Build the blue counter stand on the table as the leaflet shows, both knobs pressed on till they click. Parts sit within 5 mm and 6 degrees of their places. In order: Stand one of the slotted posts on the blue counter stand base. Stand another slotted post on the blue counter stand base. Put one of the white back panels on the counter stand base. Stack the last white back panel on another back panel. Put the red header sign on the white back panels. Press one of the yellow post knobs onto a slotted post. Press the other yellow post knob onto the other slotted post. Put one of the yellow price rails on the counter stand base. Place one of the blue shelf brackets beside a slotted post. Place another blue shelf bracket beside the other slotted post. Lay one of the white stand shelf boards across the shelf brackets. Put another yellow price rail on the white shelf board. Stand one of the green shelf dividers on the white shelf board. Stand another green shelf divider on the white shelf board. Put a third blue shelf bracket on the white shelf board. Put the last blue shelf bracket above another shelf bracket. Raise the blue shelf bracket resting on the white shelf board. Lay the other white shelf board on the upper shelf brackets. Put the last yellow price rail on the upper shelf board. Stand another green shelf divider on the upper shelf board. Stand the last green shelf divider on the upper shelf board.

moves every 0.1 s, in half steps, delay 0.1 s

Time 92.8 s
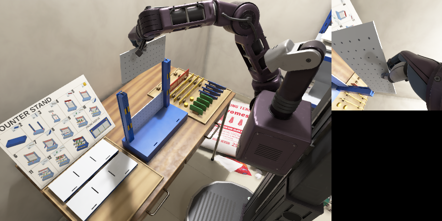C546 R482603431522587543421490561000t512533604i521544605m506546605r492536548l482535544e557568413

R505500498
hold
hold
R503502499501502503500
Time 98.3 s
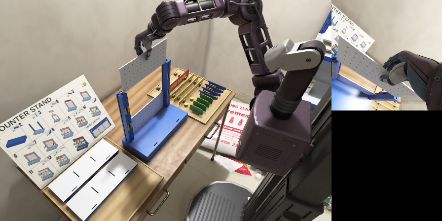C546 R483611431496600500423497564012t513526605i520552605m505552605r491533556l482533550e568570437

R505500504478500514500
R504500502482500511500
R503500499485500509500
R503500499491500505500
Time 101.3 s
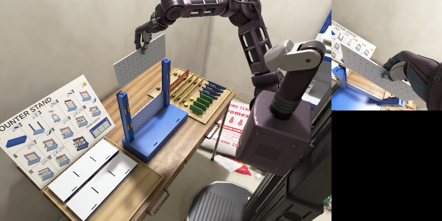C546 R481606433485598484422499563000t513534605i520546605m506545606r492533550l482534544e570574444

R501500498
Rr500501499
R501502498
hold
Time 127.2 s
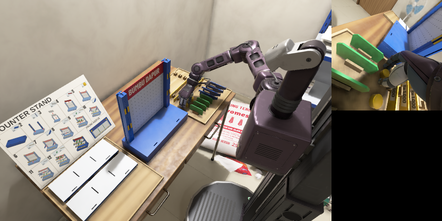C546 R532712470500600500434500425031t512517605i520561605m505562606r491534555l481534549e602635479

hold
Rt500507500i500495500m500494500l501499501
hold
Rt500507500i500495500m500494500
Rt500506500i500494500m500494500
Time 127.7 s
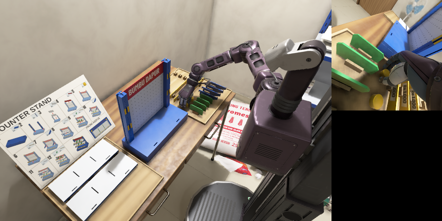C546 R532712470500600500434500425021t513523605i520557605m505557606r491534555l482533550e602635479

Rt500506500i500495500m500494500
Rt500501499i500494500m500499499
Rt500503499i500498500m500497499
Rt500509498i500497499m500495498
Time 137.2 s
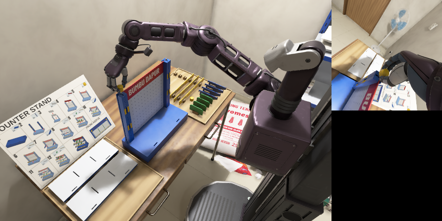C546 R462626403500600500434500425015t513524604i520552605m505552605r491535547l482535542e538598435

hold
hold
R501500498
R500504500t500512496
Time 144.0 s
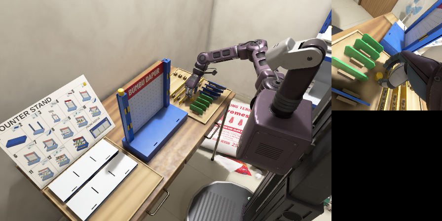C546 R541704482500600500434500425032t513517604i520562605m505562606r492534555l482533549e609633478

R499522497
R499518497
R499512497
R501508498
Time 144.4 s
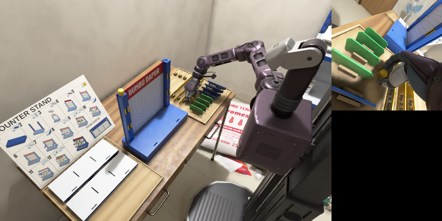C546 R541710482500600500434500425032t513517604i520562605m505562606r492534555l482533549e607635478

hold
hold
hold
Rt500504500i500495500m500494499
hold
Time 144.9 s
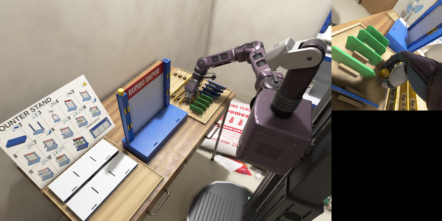C546 R541712482500600500434500425032t513517604i520561605m505562606r492534555l482533549e606635478

Ri500495500m500494500
Rt500503500i500495500m500495500
Rt500503500i500495500m500496500
R499500497t500503500i500495500m500495500
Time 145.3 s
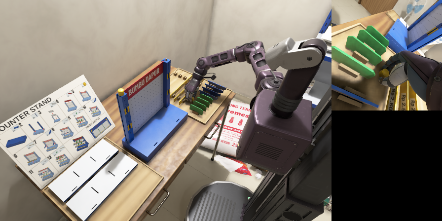C546 R541712482500600500434500425022t513521604i520556605m505555605r492534555l482533549e606635478

Rt500503500i500495500m500495500
Rt500499500m499500500
Rt500504499i499498499m500499499
Rt501510498i499497498m500497498r500500498l501500499
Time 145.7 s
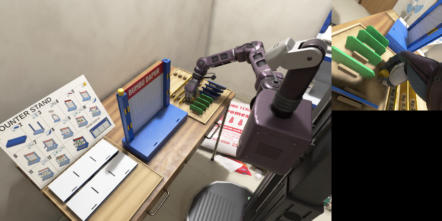C546 R540712482500600500434500425018t513521604i520551606m505552606r492534555l482533549e606635478

Rt501512497i499497498m500496498l501500498
Rt501508498m500497499r500500498
Rt500508498i499496499m500496499r500500498l500500498
Rr500500498l500500498
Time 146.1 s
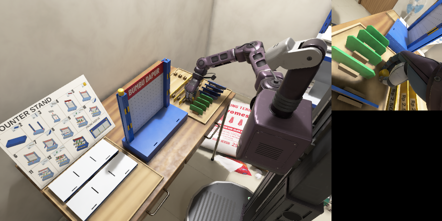C546 R541712482500600500434500425016t513523604i520552605m505552605r492534553l482533548e606635478

Rr500500498
hold
Rr500500498l500501498
R500498500
R500492500
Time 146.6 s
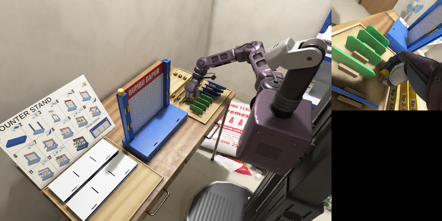C546 R541712482500600500434500425016t513523604i520552605m505552605r492534550l482534545e606635478

R499484497r500501498l500501499
R499472497
R499462497
R494446493
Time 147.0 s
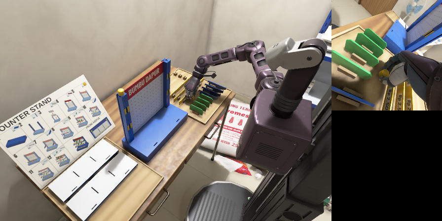C546 R540708482500600500434500425016t513523604i520552605m505552605r492535548l482535544e607635478

R485432489500504500500t501509498i500495499m499495498r500501499l500500499
R472414483500508500500
R464406477500512500500
R460398477500516500500m500495498
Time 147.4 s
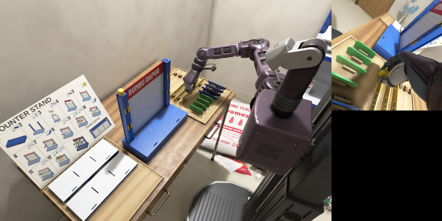C546 R537693480500600500431500427015t513523604i520551605m505552605r492536548l482535543e610632478

R462396478500518500500
R464396482500520500500
R468396483499520502500
R469396486497522501500e490468498
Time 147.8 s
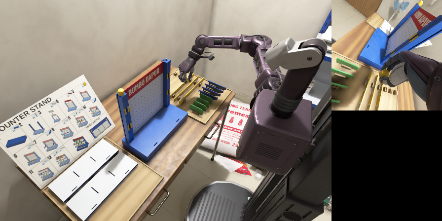C546 R529672476500600501422500437015t513523604i521551605m505552605r492536547l482535543e610627478

R471394487498524499500
R471392487500524500500
R472394485500526500500
R468396483500526500500
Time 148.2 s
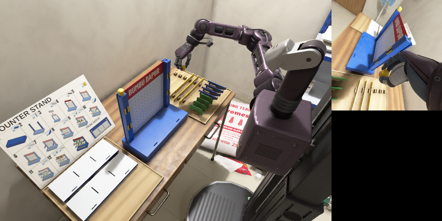C546 R523650474499600500413499451015t513523604i521551605m505552605r492536547l482535543e607621478

R465398480500526500500e465448491
R456402471500524500500e460442486
R450414464500524500500e453442483
R443436457500520500500
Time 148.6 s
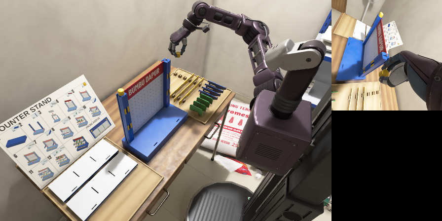C546 R515630469500600500406500467015t513523604i521551605m505552605r492536547l482535543e600611476

R442460454500514500500
R450486460500508500500
R465504471
R483512484
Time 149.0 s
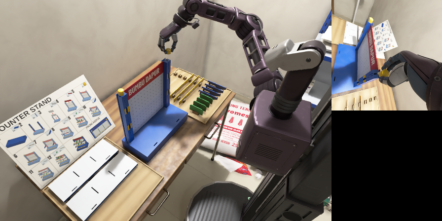C546 R504623461500600500403500476015t513523604i521551605m505552605r492536547l482535543e589602472

R494514493
R501512498
R501508498
hold
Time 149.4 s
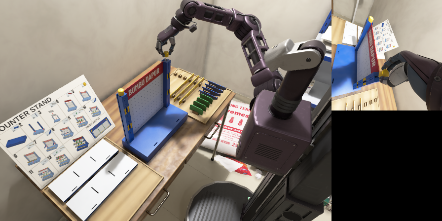C546 R503626460500600499403500476015t513523604i521551605m505552605r492536547l482535543e588603472

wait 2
R501502498
R501506498
R501510498
R499512497
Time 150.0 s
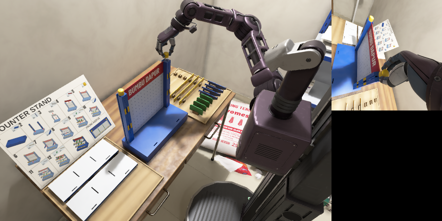C546 R503627460500600500403500476015t513523604i521551605m505552605r492536547l482535543e588603473

R499512497
R501512498
R502510496
R502510496
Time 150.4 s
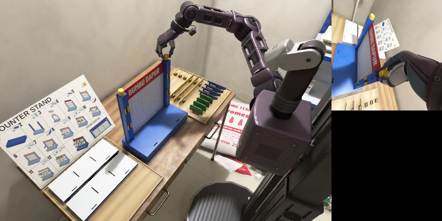C546 R503629461500600500403500476015t513523604i521551605m505552605r492536547l482535543e588605473

R499510497
R499510497
R501508498
R501506498t502511497i498495498
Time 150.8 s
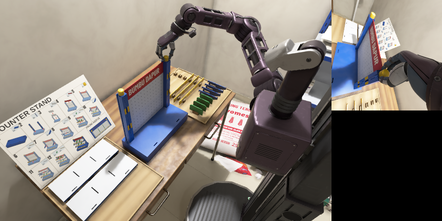C546 R503631460500600500403500476015t513523604i521551605m505551605r492536547l482535543e588605473

Rt502512497m500495498
hold
Rt501511497
R499502497t501505499i500498499m500498499
R499500497t500499500i501500500m500501500
R499496497t500497500i500502500m500502500
R499492497t500496500i500504500m500504500
R501482498t500493500i500510500m500509500r500500501l500499502e500488496
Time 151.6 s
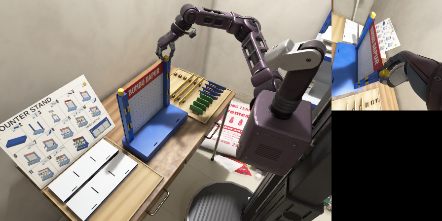C546 R503632460500600500403500476017t513522604i520551605m505552605r492536547l482535543e589606473

R501466498i500509500r500497503l501498503e497480492
R502460496t500498500r500498505l501498504
R500464496i500502500r500500504
R499476497r500500503
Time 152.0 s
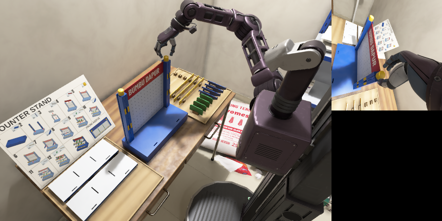C546 R503626460500600500403500476032t513516604i520561605m505561605r492533550l482533546e588603472

R501488498l500500501
R501496498t499500500r500500502l500500501
Rr500500502l500500501
Rl500500501
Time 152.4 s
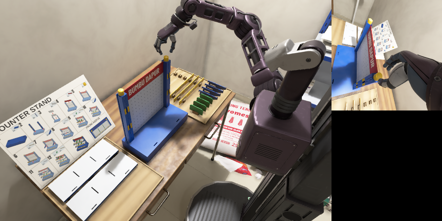C546 R503623460500600500403500476032t513517604i520562605m505562605r492534554l482533548e587601472

Rl500500501
Rl500500501
Rt500499501i500502501l500500501
Rt500493502i500509502m500505501r499500503l500500502
Rt500483501i499516501m500515501r499500522l501497513
Rt500477499i498522499m499523501r496526544l499510534
Rt500480497i498516498m498522499r497550542l495538539
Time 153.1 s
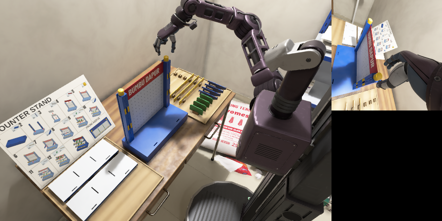C546 R503623460500600500403500476054t512506606i520574607m505571606r491532569l483530557e587601472

Ri498511498r499550524l493556522
Rr501534504l493545503
Rr501515498l499521495
Rm500501500r500507499l501507496
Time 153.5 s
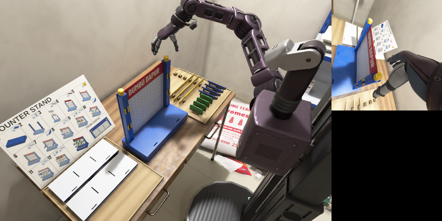C546 R503623460500600500403500476080t512490603i517588605m503589605r490585603l475584588e587601472

hold
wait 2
Rl500499501
Rl500499501
R501500498t500505501i500497500m500496500r500496500l500498502
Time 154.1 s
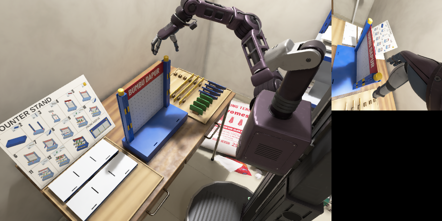C546 R503623460500600500403500476080t512490603i517587605m503590605r490590602l477588586e587601472

R502512510503506499500t500517501i500488500m500488500r500488500l500492504
R506528525504510500500t500517501m500488500l500492504
R512550543504518500500t500514500m500488500r500489500l500493503
R517568556505524498500t500514500i500491499m500488500r500489500l500492503
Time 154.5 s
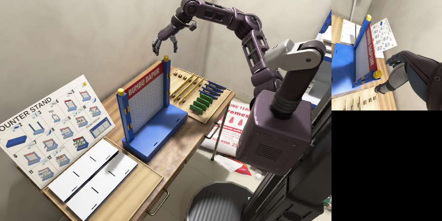C546 R503626463500600501402500479062t512503604i517576606m503580605r490580602l476581589e588603472

R520580562505526498500t500515500i500487500m500488500r500489500l500490502
R525586562507528499500t500514500i500487500m500488500r500489500l500485501e535534514
R528590559507528499500t500511500i500488500m500488500r500488500e536534512
R531590553507528499500t500504500i500489500m500488500r500488500l500491499e537534510
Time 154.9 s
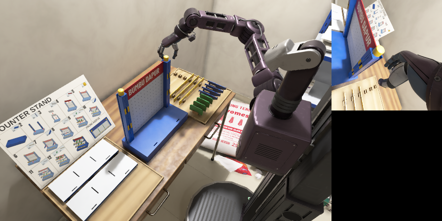C546 R507642476502600504400502497032t512519604i517564605m503565605r490567602l477568592e595610475

R532592550507526499500i500496500m500495500l500493500
R535592549507526499500t500502500i500495500m500495500r500494500
R537592550505526498500i500499500m500500499l500495500
R537592550505526498500t501500500i500498500m500498500
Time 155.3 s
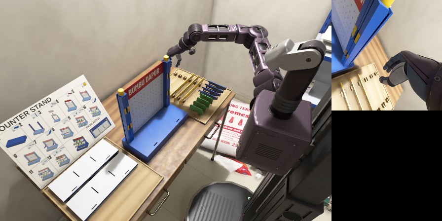C546 R514660487504600508401502516019t512524604i517555605m503555605r490555603l476558592e602617477

R537592550505524498500t501502500i500499500
R537590550505522498500t500501500
R534588551505522498500t500503500i500498500
R532586550507520499500t499500500i501500500m500499500
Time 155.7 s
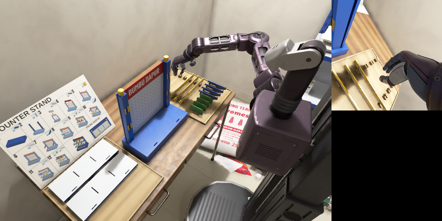C546 R521679498507599510406503533015t513526604i517553605m503554605r490554603l476555592e606625478

R526574540505516498500
R518558528503510499500t500499500e497524503
R509536515503506499500e499520502
R505522504e497514501
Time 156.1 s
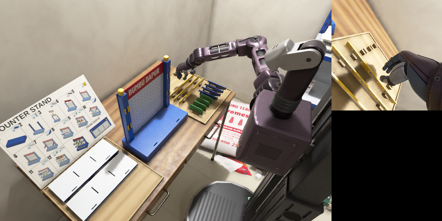C546 R527695506509599512410503544014t512526604i518553605m503553605r490554603l476555592e606629478

R500512500e496504500
R499508497
hold
hold
